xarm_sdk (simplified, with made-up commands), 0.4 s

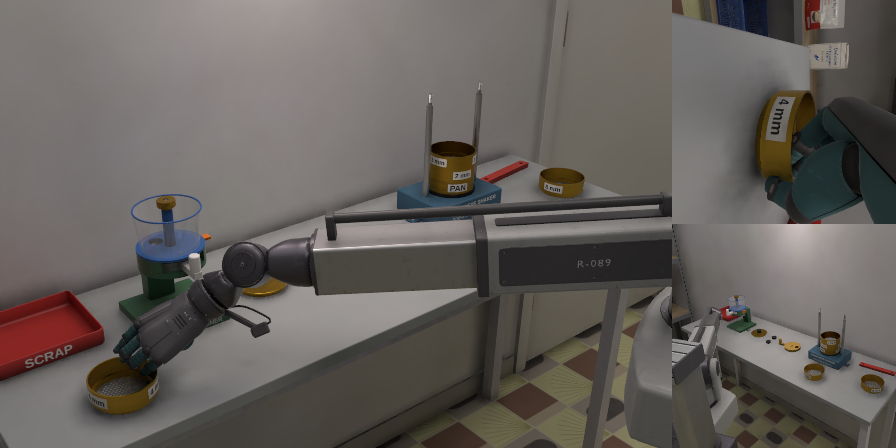R 790 420 24, 68 0 -73, 0 100 -1, 0, tips 17 42 121, 22 54 121, 4 56 122, -12 68 119, -27 75 108. Camera -3 1144 765, 47 -77 -44, -85 -52 0
arm.set_servo_cartesian([789.5, 419.7, 24.3, -179.5, 42.7, -179.4])
arm.set_gripper_position(0)
arm.move_thumb(16.8, 41.6, 121.1)
arm.move_index(22.0, 53.9, 120.9)
arm.move_middle(4.1, 56.1, 122.2)
arm.move_ring(-12.4, 68.0, 119.5)
arm.move_little(-27.5, 75.3, 107.6)

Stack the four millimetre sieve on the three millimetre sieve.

arm.set_servo_cartesian([789.7, 419.7, 35.2, -179.5, 42.7, -179.4])
arm.move_thumb(19.6, 59.6, 112.8)
arm.move_index(21.0, 45.6, 118.2)
arm.move_middle(4.4, 47.9, 118.6)
arm.move_little(-27.9, 75.8, 107.8)
